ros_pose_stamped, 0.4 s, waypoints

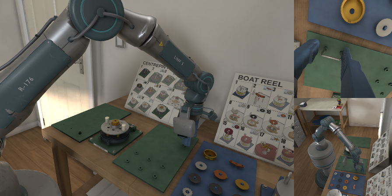R 89 -615 36, 0 0 -100, -59 81 0, 56. Base. Camera -368 -244 431, 86 -35 -37, -35 -93 7
pose: {position: {x: 0.0891, y: -0.6152, z: 0.0358}, orientation: {x: 0.310, y: -0.951, z: -0.002, w: 0.000}}
gripper: {position: 0.0558}
base: {forward: 0.0000, left: 0.0000, turn_left: 0.000}

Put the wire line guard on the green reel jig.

pose: {position: {x: 0.0892, y: -0.6158, z: 0.0354}, orientation: {x: 0.310, y: -0.951, z: -0.001, w: -0.001}}
gripper: {position: 0.0456}
base: {forward: 0.0000, left: 0.0001, turn_left: 0.000}
